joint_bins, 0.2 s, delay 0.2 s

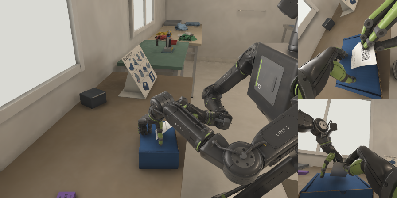R joints 31 24 -84 118 -69 -85 111, 441 -7 959, 89 28 -35, 43 -34 84, 0, tips 15 37 124, 21 48 125, 4 51 125, -12 47 122, -28 49 109. L joints 61 25 -59 87 70 -72 -9, 521 34 902, -7 4 -100, -49 87 7, 80, tips 15 0 125, 21 -95 125, 4 -95 125, -12 -95 122, -27 -93 108. Torso joints 416. Base. Camera 538 766 1435, 1 -90 -44, -100 -1 0

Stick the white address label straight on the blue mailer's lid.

128 128 128 128 128 128 128 0 128 128 128 128 128 128 128 128 128 128 128 128 128 128 128 128 128 128 128 128 128 128 210 128 128 128 128 128 128 128 128 128 128 128 128 128 128 128 128 128 128 128
